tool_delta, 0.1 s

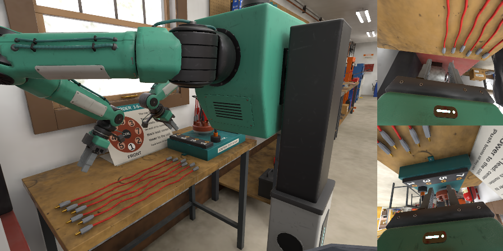R -87 283 1029, 46 74 49, -73 1 68, 34. L -390 325 684, -46 81 -37, 65 3 -76, 44. Base. Camera 446, -1 26 97, 100 3 0

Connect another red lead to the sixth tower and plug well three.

R554494509499495500500 L473510543500491502500
